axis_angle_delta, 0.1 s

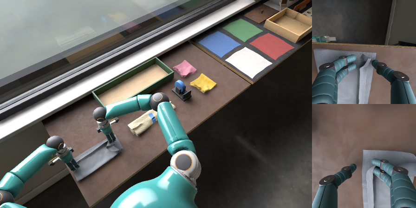R 563 -106 22, 3 1 -100, -100 2 -3, 36, tips 0 -27 146, 12 26 147, -12 26 147. L 551 127 19, 2 -2 -100, 100 0 2, 36, tips 0 27 146, 12 -26 146, -12 -26 147. Base. Camera -88 33 1119, 48 -36 -80, -62 -78 -2

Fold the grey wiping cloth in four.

right position: 0.8 -0.7 0.0; gripper: 3.6; thumb: 0.0 0.0 0.0; index: 0.0 0.0 0.0; middle: 0.0 0.0 0.0
left position: 1.0 0.0 -0.2; rotation: 0.56 -0.83 0.00 0.5; gripper: 3.6; thumb: 0.0 0.0 0.0; index: 0.0 0.0 0.0; middle: 0.0 0.0 0.0
